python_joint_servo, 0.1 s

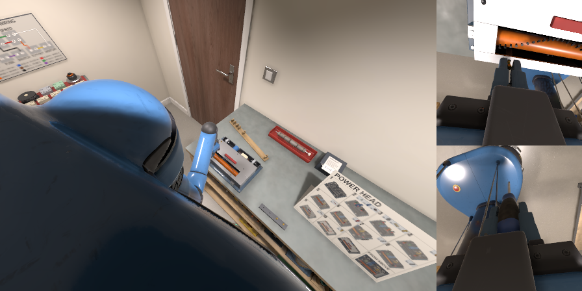R joints 4 -42 108 0 -66 1, 140 -219 797, 0 0 -100, -9 -100 0, 30. L joints 32 3 99 0 -103 -33, 399 413 927, 0 -1 -100, -1 -100 1, 8. Torso joints 814. Base. Head 44 56. Camera 81 50 1728, 40 39 -83, 70 -72 0
right.servo_j([0.068, -0.736, 1.886, 0.001, -1.148, 0.018])
right.gripper.move(0.030)
left.servo_j([0.556, 0.057, 1.734, 0.006, -1.792, -0.569])
left.gripper.move(0.008)
torso.move(0.814)
base.move(0.000, 0.000, 0.000)
head.move(0.769, 0.975)

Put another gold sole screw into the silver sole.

right.servo_j([0.065, -0.735, 1.887, 0.001, -1.149, 0.021])
right.gripper.move(0.000)
left.servo_j([0.560, 0.049, 1.716, 0.005, -1.765, -0.572])
left.gripper.move(0.000)
